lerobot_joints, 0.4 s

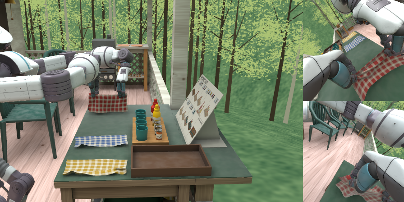R joints 130 -12 -87 90 98 -55 -6, 442 471 127, -1 0 -100, -29 96 1, 0, tips 22 41 152, 30 58 153, 6 55 152. L joints 102 87 -59 98 123 -81 -63, 604 527 119, -1 0 -100, -28 96 0, 0, tips 23 -52 151, 30 -71 154, 6 -66 152. Torso joints 284. Base. Camera 1215 -1056 633, -24 92 -31, 97 26 1
{"right_j1.pos": 130.4, "right_j2.pos": -12.5, "right_j3.pos": -86.8, "right_j4.pos": 89.5, "right_j5.pos": 97.9, "right_j6.pos": -55.1, "right_j7.pos": -5.5, "right_grip.pos": 0, "right_thumb_x.pos": 21.8, "right_thumb_y.pos": 40.8, "right_thumb_z.pos": 151.8, "right_index_x.pos": 29.7, "right_index_y.pos": 57.7, "right_index_z.pos": 153.2, "right_middle_x.pos": 5.8, "right_middle_y.pos": 54.7, "right_middle_z.pos": 151.9, "left_j1.pos": 102.4, "left_j2.pos": 87.0, "left_j3.pos": -59.3, "left_j4.pos": 97.7, "left_j5.pos": 122.7, "left_j6.pos": -80.8, "left_j7.pos": -63.4, "left_grip.pos": 0, "left_thumb_x.pos": 23.0, "left_thumb_y.pos": -51.8, "left_thumb_z.pos": 150.6, "left_index_x.pos": 29.5, "left_index_y.pos": -70.5, "left_index_z.pos": 154.0, "left_middle_x.pos": 6.3, "left_middle_y.pos": -65.7, "left_middle_z.pos": 151.8, "t1.pos": 284.5, "forward.pos": 0.0, "left.pos": 0.0, "turn_left.pos": 0.0}

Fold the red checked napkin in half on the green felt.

{"right_j1.pos": 129.4, "right_j2.pos": -9.1, "right_j3.pos": -88.1, "right_j4.pos": 92.7, "right_j5.pos": 97.4, "right_j6.pos": -54.0, "right_j7.pos": -5.9, "right_grip.pos": 0, "right_thumb_x.pos": 24.8, "right_thumb_y.pos": 64.6, "right_thumb_z.pos": 143.4, "right_index_x.pos": 28.4, "right_index_y.pos": 41.3, "right_index_z.pos": 145.4, "right_middle_x.pos": 6.6, "right_middle_y.pos": 50.6, "right_middle_z.pos": 149.5, "left_j1.pos": 101.3, "left_j2.pos": 85.7, "left_j3.pos": -60.1, "left_j4.pos": 99.3, "left_j5.pos": 121.5, "left_j6.pos": -78.0, "left_j7.pos": -62.1, "left_grip.pos": 0, "left_thumb_x.pos": 25.1, "left_thumb_y.pos": -72.9, "left_thumb_z.pos": 141.5, "left_index_x.pos": 29.2, "left_index_y.pos": -53.3, "left_index_z.pos": 146.5, "left_middle_x.pos": 6.3, "left_middle_y.pos": -61.9, "left_middle_z.pos": 149.8, "t1.pos": 287.4, "forward.pos": 0.0, "left.pos": 0.0, "turn_left.pos": 0.0}
